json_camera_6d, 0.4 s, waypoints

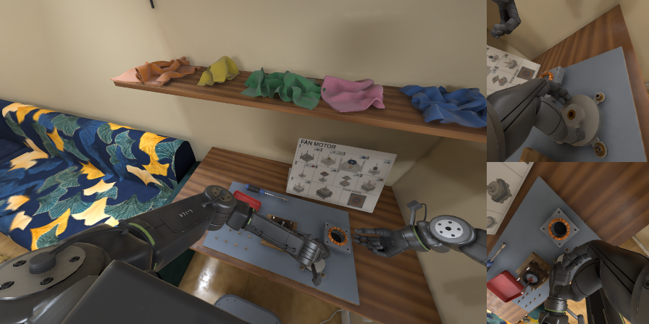R 367 234 519, -89 3 46, 33 74 59, 35, tips 12 16 104, 20 63 105, 6 63 105, -8 33 55, -18 33 50. L 275 368 619, 0 70 71, -95 23 -22, 54, tips 12 -6 104, 20 -72 105, 5 -73 105, -8 -34 55, -18 -32 50. Base. Camera 753, 0 -70 -71
{"right": {"position": [0.367, 0.234, 0.519], "rotation": [0.319, -0.676, 0.665, 0.328, 0.737, 0.591], "gripper": 0.035, "thumb": [0.012, 0.016, 0.104], "index": [0.020, 0.063, 0.105], "middle": [0.006, 0.063, 0.105], "ring": [-0.008, 0.033, 0.055], "little": [-0.018, 0.033, 0.050]}, "left": {"position": [0.275, 0.368, 0.619], "rotation": [0.318, 0.674, -0.667, -0.948, 0.225, -0.224], "gripper": 0.054, "thumb": [0.012, -0.006, 0.104], "index": [0.020, -0.072, 0.105], "middle": [0.005, -0.073, 0.105], "ring": [-0.008, -0.034, 0.055], "little": [-0.018, -0.032, 0.050]}, "base": [0.000, 0.000, 0.000]}

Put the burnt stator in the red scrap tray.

{"right": {"position": [0.367, 0.234, 0.519], "rotation": [0.319, -0.676, 0.665, 0.328, 0.737, 0.591], "gripper": 0.034, "thumb": [0.012, 0.016, 0.104], "index": [0.020, 0.063, 0.105], "middle": [0.006, 0.063, 0.105], "ring": [-0.009, 0.033, 0.055], "little": [-0.018, 0.033, 0.050]}, "left": {"position": [0.275, 0.282, 0.532], "rotation": [0.318, 0.674, -0.667, -0.948, 0.225, -0.224], "gripper": 0.054, "thumb": [0.012, -0.006, 0.104], "index": [0.020, -0.072, 0.105], "middle": [0.005, -0.072, 0.105], "ring": [-0.008, -0.034, 0.055], "little": [-0.017, -0.033, 0.049]}, "base": [0.000, 0.000, 0.000]}
